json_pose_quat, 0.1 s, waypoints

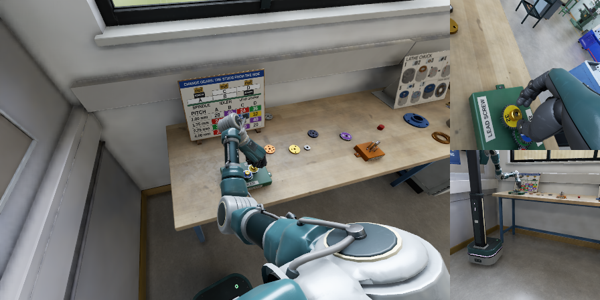R 472 -339 954, -6 -4 -100, -79 -61 8, 21, tips 7 24 124, 23 58 125, 8 63 126, -9 40 60, -21 40 54. Base. Head -25 51. Camera 123 -35 1601, 57 -26 -78, -42 -91 0
{"arm": {"position": [0.472, -0.339, 0.954], "rotation": [0.033, 0.897, -0.441, -0.018], "gripper": 0.021, "thumb": [0.007, 0.024, 0.124], "index": [0.023, 0.058, 0.125], "middle": [0.008, 0.063, 0.126], "ring": [-0.009, 0.040, 0.060], "little": [-0.021, 0.040, 0.054]}, "base": [0.000, 0.000, 0.000], "head": [-0.429, 0.894]}

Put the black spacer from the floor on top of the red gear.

{"arm": {"position": [0.472, -0.340, 0.989], "rotation": [0.001, 0.897, -0.441, 0.000], "gripper": 0.035, "thumb": [0.014, 0.021, 0.124], "index": [0.024, 0.070, 0.125], "middle": [0.007, 0.072, 0.125], "ring": [-0.009, 0.039, 0.064], "little": [-0.021, 0.040, 0.057]}}
